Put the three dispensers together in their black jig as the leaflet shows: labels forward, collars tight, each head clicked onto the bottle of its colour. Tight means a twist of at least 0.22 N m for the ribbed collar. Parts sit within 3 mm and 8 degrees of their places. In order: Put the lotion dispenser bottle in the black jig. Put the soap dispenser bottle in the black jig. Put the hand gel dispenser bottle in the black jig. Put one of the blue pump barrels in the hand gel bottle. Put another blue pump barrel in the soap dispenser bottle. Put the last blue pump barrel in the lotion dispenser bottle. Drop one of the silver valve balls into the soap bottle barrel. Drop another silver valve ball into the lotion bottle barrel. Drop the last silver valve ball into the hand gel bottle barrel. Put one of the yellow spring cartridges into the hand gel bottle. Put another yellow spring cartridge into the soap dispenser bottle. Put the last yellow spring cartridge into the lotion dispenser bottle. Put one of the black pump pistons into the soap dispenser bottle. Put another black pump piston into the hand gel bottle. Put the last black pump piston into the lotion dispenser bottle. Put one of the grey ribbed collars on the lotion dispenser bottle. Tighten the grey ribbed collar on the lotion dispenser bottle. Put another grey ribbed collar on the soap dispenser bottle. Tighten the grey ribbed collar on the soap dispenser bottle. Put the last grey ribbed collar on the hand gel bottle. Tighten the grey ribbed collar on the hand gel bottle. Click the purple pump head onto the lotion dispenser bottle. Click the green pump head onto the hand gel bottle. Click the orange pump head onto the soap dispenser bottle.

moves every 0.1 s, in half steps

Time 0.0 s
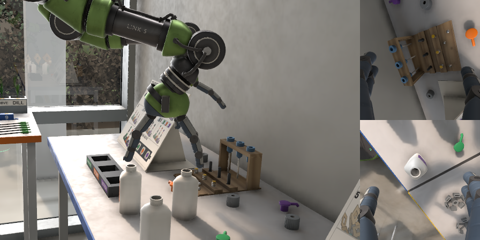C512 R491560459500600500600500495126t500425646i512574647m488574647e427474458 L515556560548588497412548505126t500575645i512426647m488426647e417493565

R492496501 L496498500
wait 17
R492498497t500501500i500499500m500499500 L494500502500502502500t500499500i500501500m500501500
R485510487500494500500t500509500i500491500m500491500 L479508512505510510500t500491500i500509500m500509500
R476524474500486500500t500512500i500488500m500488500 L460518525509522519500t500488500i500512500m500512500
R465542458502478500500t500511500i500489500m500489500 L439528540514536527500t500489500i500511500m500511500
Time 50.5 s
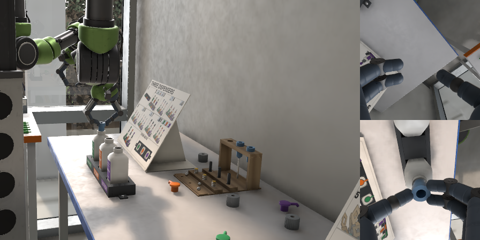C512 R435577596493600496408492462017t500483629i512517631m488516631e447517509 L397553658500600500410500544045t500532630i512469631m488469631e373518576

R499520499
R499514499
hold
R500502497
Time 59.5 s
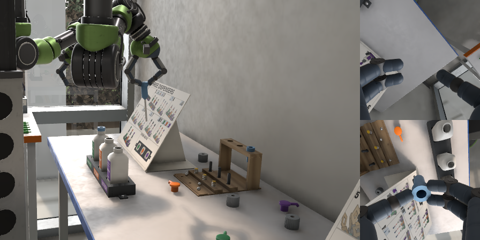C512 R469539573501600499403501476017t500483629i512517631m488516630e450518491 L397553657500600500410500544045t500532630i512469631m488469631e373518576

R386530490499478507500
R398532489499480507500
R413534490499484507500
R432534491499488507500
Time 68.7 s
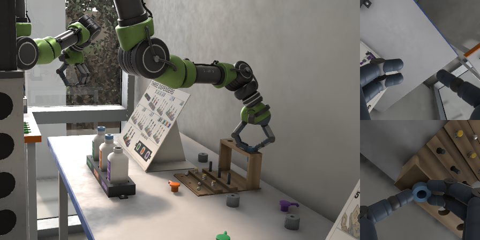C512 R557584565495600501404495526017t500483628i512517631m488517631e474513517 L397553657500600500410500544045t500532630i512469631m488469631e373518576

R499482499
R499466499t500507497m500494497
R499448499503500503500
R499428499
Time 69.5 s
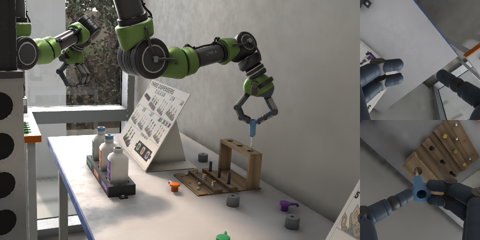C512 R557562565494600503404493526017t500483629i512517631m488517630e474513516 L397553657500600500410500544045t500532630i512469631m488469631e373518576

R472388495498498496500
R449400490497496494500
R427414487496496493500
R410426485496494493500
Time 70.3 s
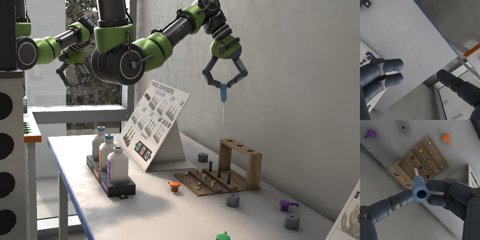C512 R529535561501600500402501519017t500483629i512517631m488517630e460517508 L397553657500600500410500544045t500532630i512469631m488469631e373518576

R365480475497488500500
R362488475499488501500
R363496474499488501500
R362504472499486501500
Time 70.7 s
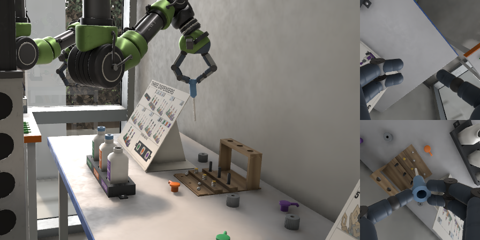C512 R506533557501600499401502512017t500483629i512517631m488517630e449518496 L397553657500600500410500544045t500532630i512469631m488469631e373518576

R363512471499484501500
R366520471500482503500
R369526471502482504500
R374530470500482506500t500506498i500492496m500493496
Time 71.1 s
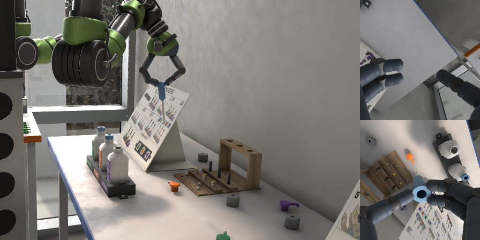C512 R483536552501600499400501502017t500483629i512517631m488517630e445516479 L397553657500600500410500544045t500532630i512469631m488469631e373518576

R380534470502482507500
R390538471502482507500
R401540474503482508500
R414540478502484510500
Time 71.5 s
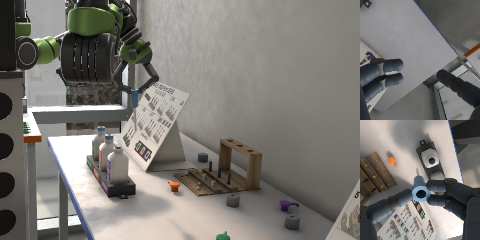C512 R465542548498600500400498492017t500482629i512517631m488516630e451512465 L397553657500600500410500544045t500532630i512469631m488469631e373518576

R429540480500488511500
R449536485500492508500
R471532493
R487524496502498504500
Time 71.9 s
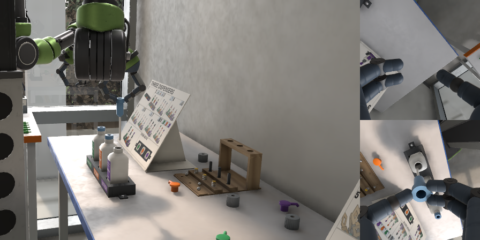C512 R457548545494600500401494487017t500482629i512517631m488516630e457510461 L397553657500600500410500544045t500532630i512469631m488469631e373518576

R496514499
hold
hold
hold
R499514499497500500500
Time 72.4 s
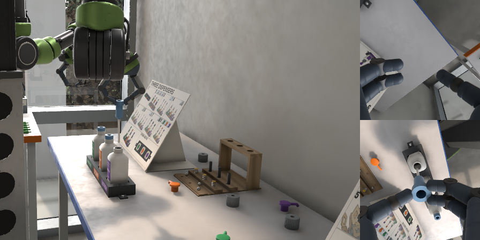C512 R457549546493600500401493487017t500482629i512517631m488516630e457509460 L397553657500600500410500544045t500532630i512469631m488469631e373518576

R497530497494500500500
R497550497
R499564499
R500574497
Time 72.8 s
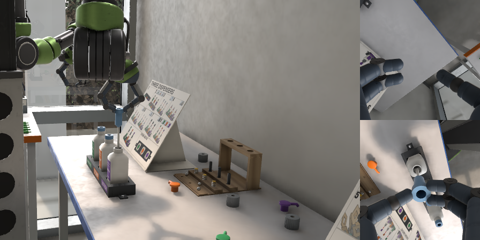C512 R456556545493600498401493487017t500482629i512517631m488516630e457509460 L397553657500600500410500544045t500532630i512469631m488469631e373518576

R500576497
R500570497
R499558499
R499544499
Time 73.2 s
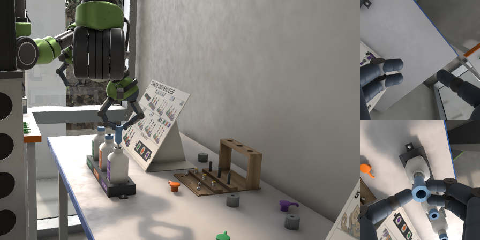C512 R457568545493600497401493487017t500482629i512517631m488516630e457509459 L397553657500600500410500544045t500532630i512469631m488469631e373518576

R499532499
R499526499
R499526499
R499528499
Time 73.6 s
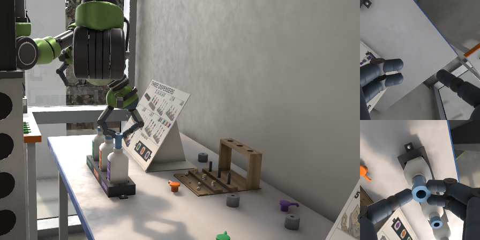C512 R456574545493600498401493487017t500482629i512517631m488516630e457509460 L397553657500600500410500544045t500532630i512469631m488469631e373518576

R499530499
R499530499
R499528499
R499520499
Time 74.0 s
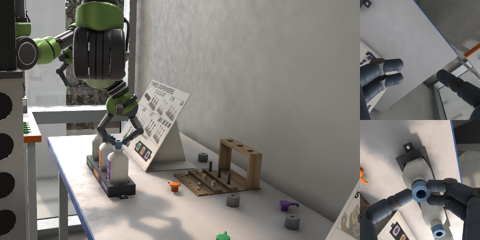C512 R456578545493600498401493487017t500482629i512517631m488516630e457509460 L397553657500600500410500544045t500532630i512469631m488469631e373518576

R500514500
hold
hold
R499500499
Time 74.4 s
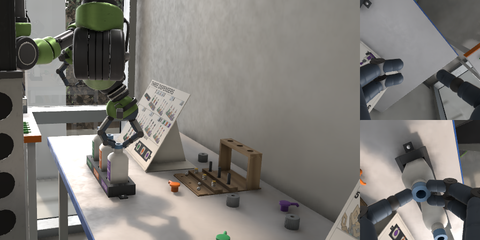C512 R456581545493600498401493487017t500482629i512517631m488516630e457510460 L397553657500600500410500544045t500532630i512469631m488469631e373518576

Rt500506498i500493496m500495497
Rt500504499i500494497m500496498
hold
Rt500502499i500497498m500498499
R499498499t500500499i500499500m500499500
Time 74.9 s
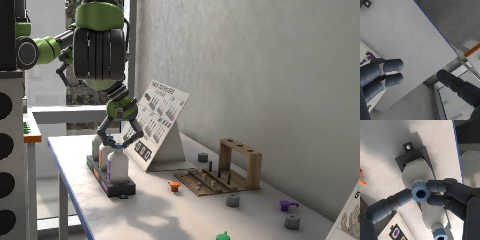C512 R456581545493600498401493487018t500482630i512517631m488516630e457510460 L397553657500600500410500544045t500532630i512469631m488469631e373518576

Rt500499500i500502500m500502500
Rt500498500i500503500m500503500
R499496499t500497500i500504500m500504500
R499492499t500493500i500507500m500507500
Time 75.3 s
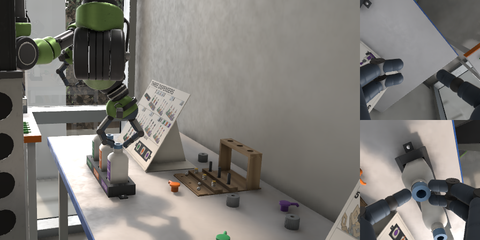C512 R456580545493600498401493487024t500479630i512520631m488520630e457510460 L397553657500600500410500544045t500532630i512469631m488469631e373518576

R499484499t500495500i500505500
R499474499
R508468500500504500500t500502499i500498499m500499500
R524466503500514497500t500506498i500495499m500496500
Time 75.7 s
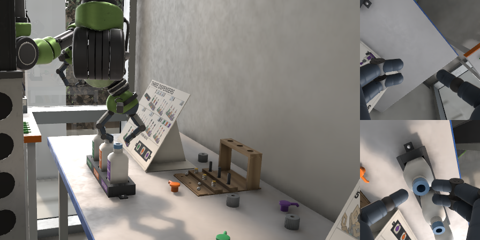C512 R457576545493600498401493489030t500476629i512523631m488523630e457509460 L397553657500600500410500544045t500532630i512469631m488469631e373518576

R544474508500528494500t500505500i500495500m500495500
R563486515501538493500t500500501i500499500m500500501
R578504519500548492500t500503499i500498499m500498499
R590524521500554492500t500501500i500498500m500498500
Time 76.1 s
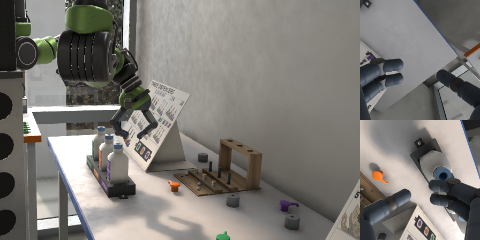C512 R468574548496600499401496511023t500480629i512520630m488520630e450511463 L397553657500600500410500544045t500532630i512469631m488469631e373518576

R598542523500558492500t500503498i500498499m500497499
R605558522500560492500t500505498i500496499m500496499
R610568523498562493500t500499501i500501501m500501501
R611576522497562494500t500498502i500501501m500500501
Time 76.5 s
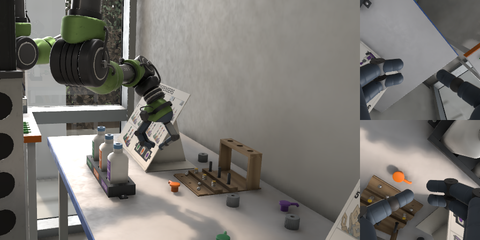C512 R486584552499600500411499545019t500482628i512518630m488518630e444515477 L397553657500600500410500544045t500532630i512469631m488469631e373518576

R610580520498562496500i500501501m500501501
R608584519500560497500
R604582518500556497500
R597578516501552499500
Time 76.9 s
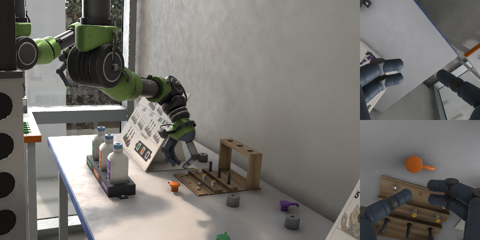C512 R504599556500600499432500573021t500480630i512518630m488519631e449518496 L397553658500600500410500544045t500532630i512469631m488469631e373518576

R584568513501546499500
R570558510501538499500
R550540505501528499500
R528522502
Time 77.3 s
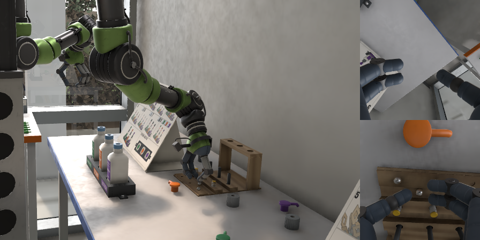C512 R515607558499600500447500585021t500480630i512518630m488519631e458517509 L397553658500600500410500544045t500532630i512469631m488469631e373518576

hold
hold
R499498499
hold
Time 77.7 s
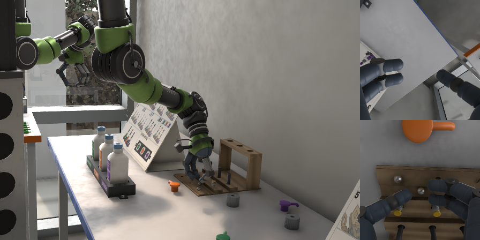C512 R517609558500600500450500587021t500480630i512518630m488519631e460517511 L397553657500600500410500544045t500532630i512469631m488469631e373518576

hold
R499504501499500499500
R499508501
R499512501
R499514499
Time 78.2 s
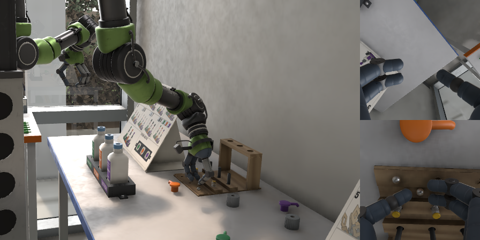C512 R516610558500600499450501587021t500480630i512518630m488519631e460517512 L397553658500600500410500544045t500532630i512469631m488469631e373518576

R500514500
R499514499t500504500i500496500m500496500
Rt500505500i500495500m500495500
R499506499t500505500i500495500m500495500
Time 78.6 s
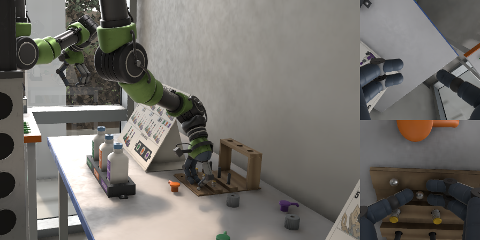C512 R517612558501600499450501587016t500483629i512516631m488516631e461516513 L397553657500600500410500544045t500532630i512469631m488469631e373518576

Rt500505500i500495500m500495500
R499504499t500504500i500495500m500495500
Rt500504501i500495500m500495500
Rt500504501i500495500m500495500
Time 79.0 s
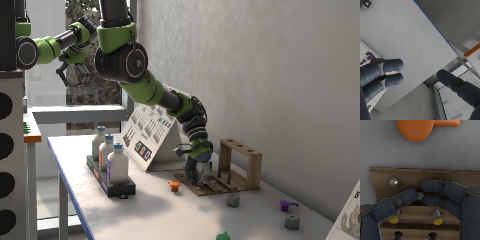C512 R517612558501600499450501587005t500488628i512510631m488511631e461516513 L397553657500600500410500544045t500532630i512469631m488469631e373518576

Rt500499501i500495500m500500499
Rt500499500i500500499m500499499
Rt500501499i500500499m500497498
Ri500500499
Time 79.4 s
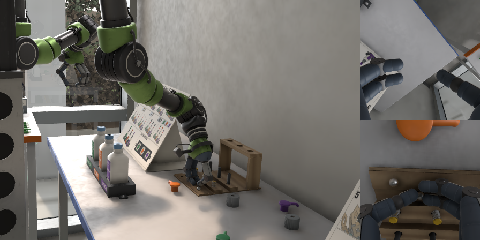C512 R517612558501600499450501587003t500489628i512507630m488510631e461516513 L397553657500600500410500544045t500532630i512469631m488469631e373518576

Rt500502500
hold
R497498497
R497490497
